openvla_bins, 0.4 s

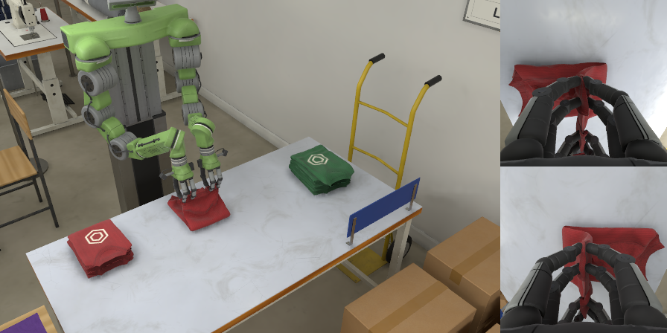R -252 122 1947, 13 90 41, -57 -27 77, 0, tips 19 -6 147, 18 10 146, -18 8 146, -18 -8 147. L -151 80 2006, 13 90 42, 57 28 -77, 0, tips 19 4 147, 18 -11 147, -18 -10 145, -18 7 147. Base. Camera 1322, -1 -82 -57

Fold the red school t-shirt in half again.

129 129 127 128 128 128 0 128 128 128 128 128 128 128 128 128 128 128 128 128 129 128 128 128 128 0 128 128 128 128 128 128 128 128 128 128 128 128 127 128 128
